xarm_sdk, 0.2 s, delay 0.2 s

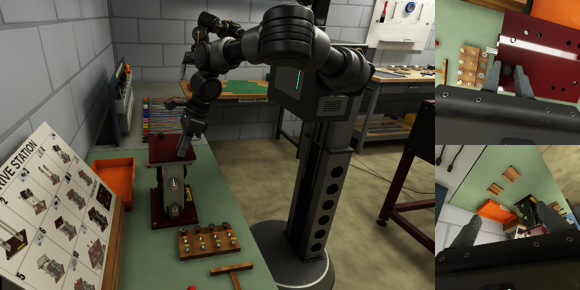R 455 -333 1122, 25 40 -88, -85 53 0, 100. L 583 224 1023, 35 0 -94, -1 -100 0, 25. Camera 667 950 1394, -24 -87 -43, -97 24 4
right.set_servo_cartesian([454.9, -333.3, 1122.2, 179.9, 28.2, -122.3])
right.set_gripper_position(770)
left.set_servo_cartesian([582.5, 224.1, 1023.4, 179.9, -20.2, -0.5])
left.set_gripper_position(194)

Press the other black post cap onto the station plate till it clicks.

right.set_servo_cartesian([454.5, -333.2, 1122.5, 179.9, 28.2, -122.3])
left.set_servo_cartesian([582.5, 224.7, 1027.3, 180.1, -15.5, -0.6])
